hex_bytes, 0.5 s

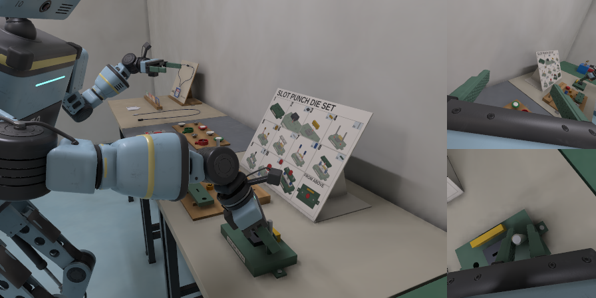R 91 409 578, 54 84 5, 8 0 -100, 21. L -228 150 1467, 91 7 -41, -41 4 -91, 110. Camera 1260, -1 34 94, 100 2 0

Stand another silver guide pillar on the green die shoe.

7FF76849681080A7CAC79800800800800800800000
